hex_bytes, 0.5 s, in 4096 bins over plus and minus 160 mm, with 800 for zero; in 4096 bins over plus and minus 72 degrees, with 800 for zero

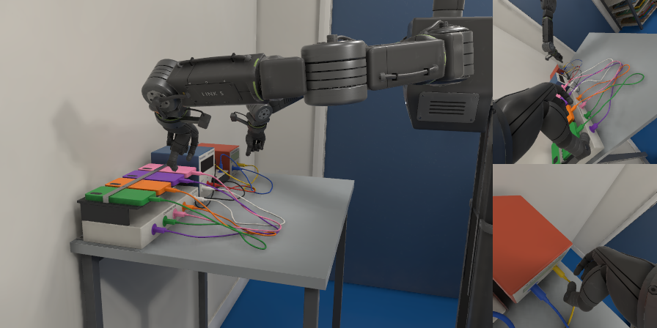R 10 367 1606, -17 98 -8, 10 10 99, 6, tips 15 26 90, 15 53 92, 5 37 62, -8 34 56, -18 33 50. L -130 233 940, -18 98 12, -29 6 -96, 38, tips 13 -4 96, 13 -74 97, 5 -37 62, -8 -34 55, -18 -33 50. Base. Camera 1255, 0 24 97, 100 -1 0

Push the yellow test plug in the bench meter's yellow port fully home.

7D687D85D82D8248C0EA1800800800800800800800800800800800800800800800800800800800800800862800800800800800800800800800800800800800800800800800800
